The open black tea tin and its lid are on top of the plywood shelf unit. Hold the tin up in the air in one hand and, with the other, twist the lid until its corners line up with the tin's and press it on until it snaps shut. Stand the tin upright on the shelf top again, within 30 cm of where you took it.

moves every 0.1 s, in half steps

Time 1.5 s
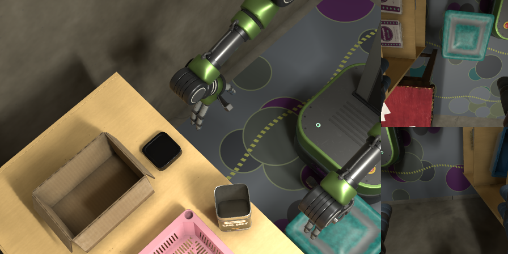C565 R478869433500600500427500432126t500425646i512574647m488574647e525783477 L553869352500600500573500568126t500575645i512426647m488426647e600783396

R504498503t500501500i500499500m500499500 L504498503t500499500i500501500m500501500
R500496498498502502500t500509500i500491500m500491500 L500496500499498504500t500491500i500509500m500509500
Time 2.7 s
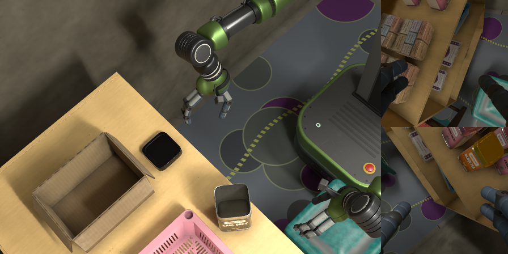C565 R473848417473586457408464484090t500447646i512554647m488554647e538798492 L537850347434575500542537583084t500550646i512449647m488449647e618795401

R505388468452544506500 L481392507510484564500t500505499
R503384468453542504500 L482384509510484562500
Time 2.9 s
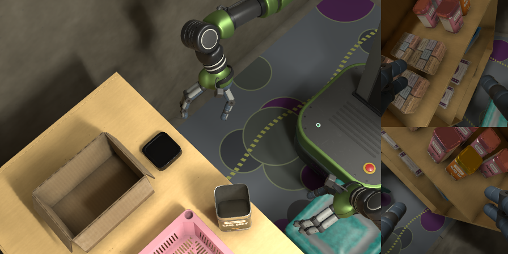C565 R473838414466579449408461501096t500443646i512556647m488556647e542801496 L535841347421561499531542585091t500555646i512447647m488447647e622798404

R500382465455542503500 L482380511512484561500
R494382461456540499500 L478378511515484559500
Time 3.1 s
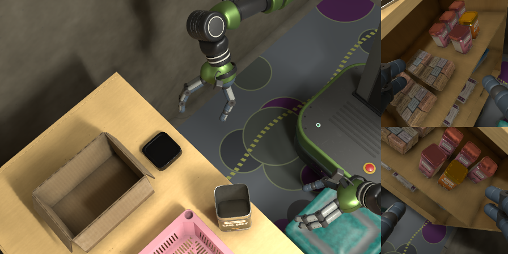C565 R473828411458572444409462518096t500443646i512556647m488556647e545802498 L533830348411546496519543588093t500556645i512446647m488446647e626801406

R489386454454538496500 L470380507517484558500i500499500m500499500
R481392446454538496500 L458386499523482555500
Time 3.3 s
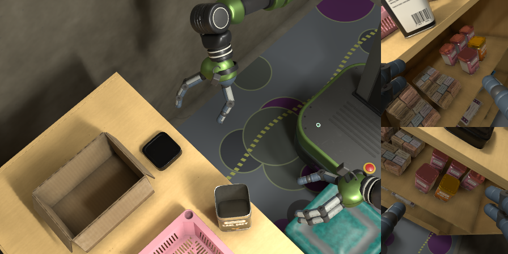C565 R471818407453564440412467533096t500443646i512557647m488557647e546803499 L531819348405531493507541591093t500556645i512445647m488445647e628802408

R472398439454538494500 L441398488530480552500
R462412433456536495500 L428418480537480547500
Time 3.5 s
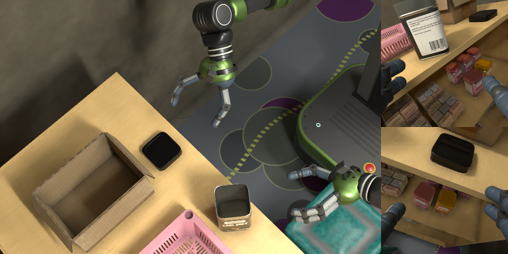C565 R469809401447557438416474548096t500443646i512557647m488557647e546803498 L525810347402517490496533594093t500556645i512445647m488445647e628802409

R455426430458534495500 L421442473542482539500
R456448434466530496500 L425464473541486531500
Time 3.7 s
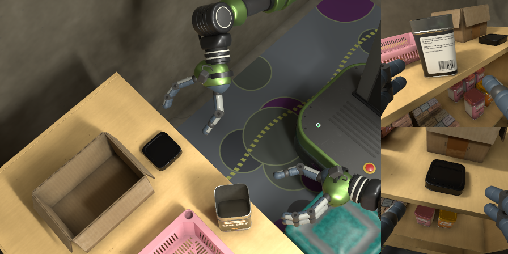C565 R464803395441551437421481559096t500443646i512557647m488557647e544801495 L518805344401507486488519597093t500556645i512445647m488445647e626801407

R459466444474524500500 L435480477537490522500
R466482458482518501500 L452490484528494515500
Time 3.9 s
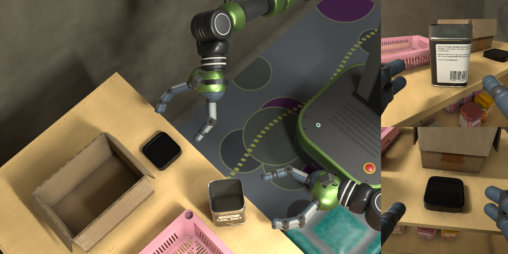C565 R461800390437547438426486565096t500443646i512557647m488557647e543800493 L512803342401502484484508598093t500556645i512445647m488445647e622799404

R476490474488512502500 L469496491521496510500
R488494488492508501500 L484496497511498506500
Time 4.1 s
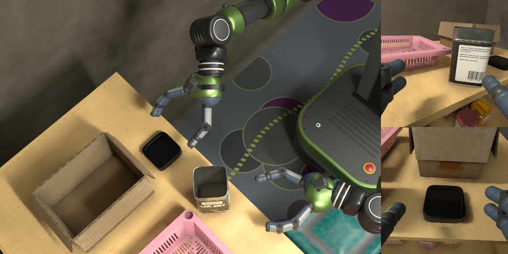C565 R458800387435544439428488568096t500443646i512557647m488557647e542799491 L509803341401501483483501599093t500556645i512445647m488445647e620797402

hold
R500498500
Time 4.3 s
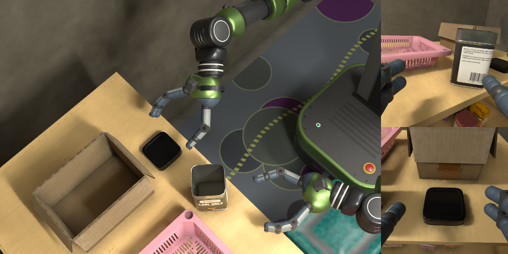C565 R458799387434544439429489569096t500443646i512557647m488557647e542799491 L509803341401500483483500599093t500556645i512445647m488445647e619797402

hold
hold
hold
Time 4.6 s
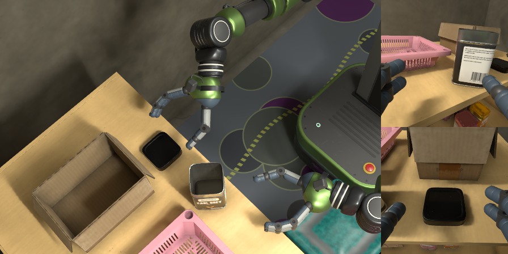C565 R458800387434544439429489569096t500443646i512557647m488557647e542799491 L509803341401500483483500599093t500556645i512445647m488445647e619797402

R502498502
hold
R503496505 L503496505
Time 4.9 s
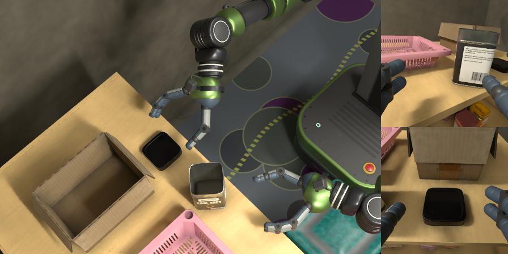C565 R458800387434544439429489569096t500443646i512557647m488557647e542799491 L509803341401500483483500599093t500556645i512445647m488445647e619797402

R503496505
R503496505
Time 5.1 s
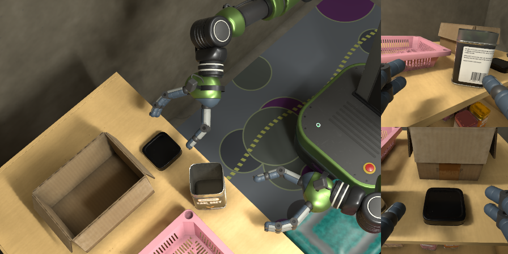C565 R458799387434543439429489569096t500443646i512557647m488557647e542799491 L509803341401500483483500599093t500556645i512445647m488445647e620797402

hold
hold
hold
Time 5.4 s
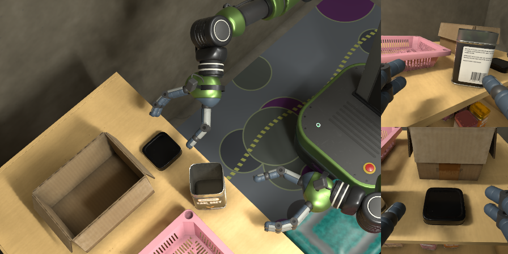C565 R458799387434543439429489569096t500443646i512557647m488557647e542799491 L509803341401500483483500599093t500556645i512445647m488445647e620797402

R498504500 L492500509
R494508497 L481500515
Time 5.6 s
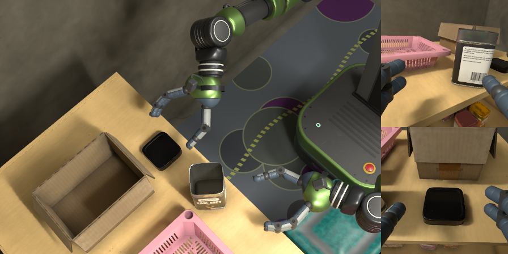C565 R458800387434544439429489569096t500443646i512557647m488557647e542799491 L509803341401500483483500599093t500556645i512445647m488445647e620797402

R489516492 L461502528500502500500
R484524487 L445504536500504500500
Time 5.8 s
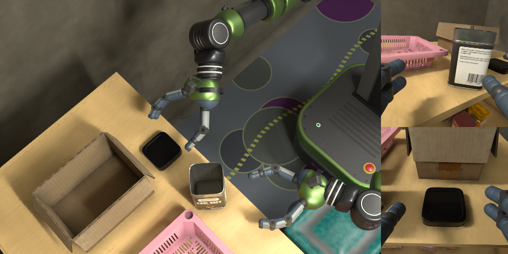C565 R457801386434543439429489569096t500443646i512557647m488557647e541799491 L505803344401500483483500599093t500556645i512445647m488445647e618797403

R480530485 L435506540500506500500
R481530483 L431508539
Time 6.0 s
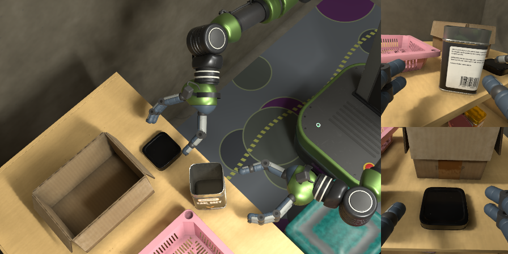C565 R455804384434543439429489569096t500443646i512557647m488557647e540798490 L499804347401500485485500599093t500556645i512445647m488445647e615795402

R480530485 L429504537500504502500
R482530485502500500500t500503500i500497500m500497500 L430504531
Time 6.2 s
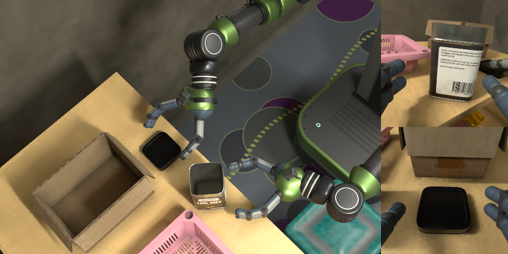C565 R453807383434544439429489569096t500443646i512556647m488556647e539797489 L492805350401500486486500599093t500556645i512445647m488445647e612793402

R486528488t500507500i500495500m500495500 L434500521
R488524488t500502500i500498500m500498500 L441500513t500496500i500504500m500504500
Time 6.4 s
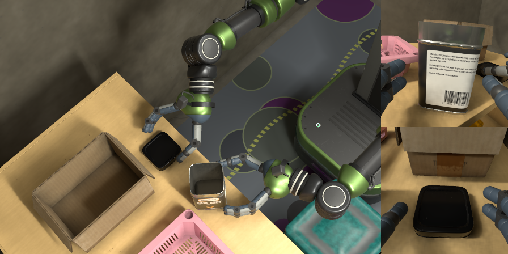C565 R451810381434544439429489569089t500447646i512553647m488553647e538796487 L486805351401499486486500599093t500556645i512445647m488445647e607791401

R491520490t500504500i500496500m500496500 L451500504t500495500i500505500m500505500
R493514493t500504500i500496500m500496500 L462498500t500495500i500505500m500505500
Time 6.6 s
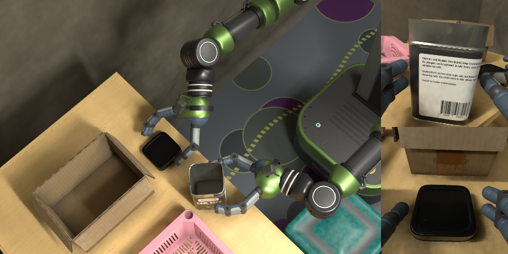C565 R450811380434544439429489569087t500448646i512552647m488552647e537795487 L482805351401499486486500599086t500552645i512449647m488449647e603787399

R497510495i500496500m500496500 L474498500t500495500i500505500m500505500
R498506498t500504500i500496500m500496500 L486498500t500495500i500505500m500505500
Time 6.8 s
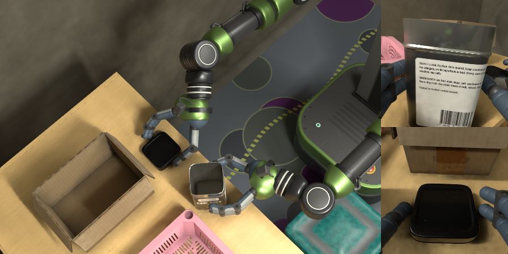C565 R450812380434544439429489569082t500451646i512550647m488550647e537795486 L479805351401499486486500599081t500549645i512451647m488451647e601785398

Rt500504500 L494498501t500495500i500505500m500505500
Rt500515499i500489500m500489500 L500496502t500495500i500505500m500505500
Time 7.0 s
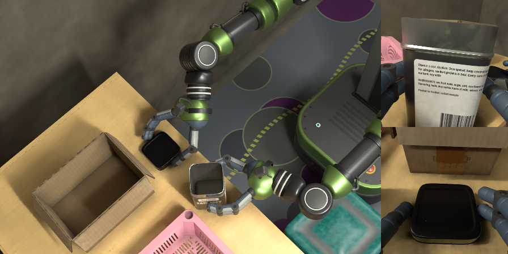C565 R450813380434544439429489569078t500453646i512548647m488549647e537795486 L479805351401499486486500599075t500546645i512454647m488454647e600784397

Rt500503500i500498500m500498500 Lt500495500i500505500m500505500
Rt500508500i500494500m500491500 Lt500495500i500505500m500505500
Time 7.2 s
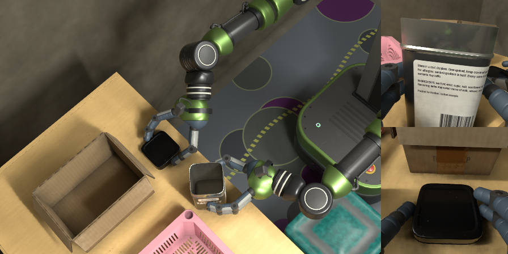C565 R450813380434544439429489569074t500455646i512543647m488550647e537795486 L479805351401499486486500599071t500545645i512456647m488456647e600784397

Rt500511499i500494500m500487500 Lt500499500i500501500m500501500
R502498502t500513499i500492500m500485500 Lt500487499i500509500m500509500
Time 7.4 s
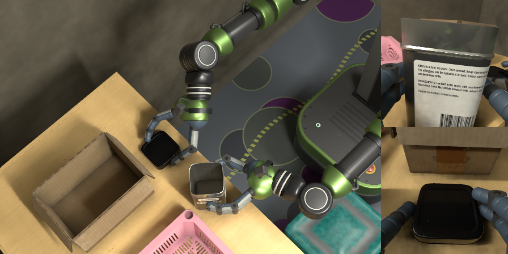C565 R450813380434544439429489569071t500456645i512540647m488550647e537795486 L479805351401499486486500599071t500545645i512456647m488456647e600784397

Rt500522496i500487498m500477498 Lt500475496i500518498m500518498
Rt500527494i500485497m500471496 Lt500467492i500525496m500525496
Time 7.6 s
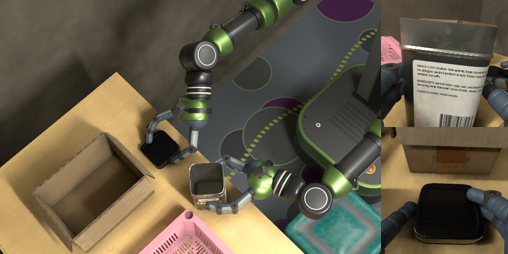C565 R450813380434544439429489569066t500459645i512532646m488551647e536795486 L479805351401499486486500599068t500542645i512457647m488457647e600784397

Li500525496
Rt500530493i500486497m500460494 Lt500468492i500527495m500527495
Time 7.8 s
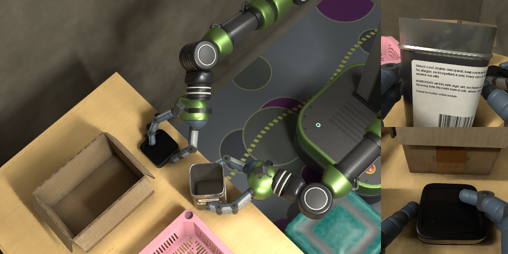C565 R450813380434544439429489569060t500461644i512525644m488553646e536795486 L479805351401499486486500599067t500541645i512457647m488457647e600784397

Rm500458493
Rm500457493
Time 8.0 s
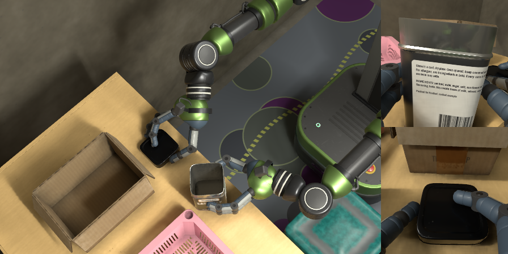C565 R450813380434544439429489569056t500462644i512518643m488553646e536795486 L479805351401499486486500599067t500541645i512457647m488457647e600784397

hold
hold
R505488505 L504494503
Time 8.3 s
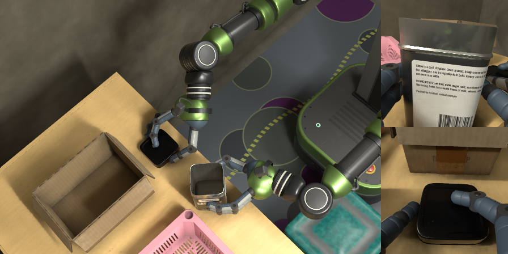C565 R450813380434544439429489569056t500462644i512516642m488553646e536795486 L479805351401499486486500599067t500541645i512457647m488457647e600784397

R509474508498498500500 L505490505
R514446511498492502500 L507482509502500498500
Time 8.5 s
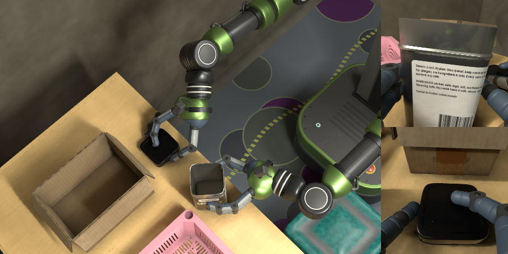C565 R450811380434544439429489569055t500462644i512516642m488553646e537795486 L479805351401499486486500599067t500541645i512457647m488457647e600784397

R520420515497486504500 L510474514
R524392516497478506500 L515464521
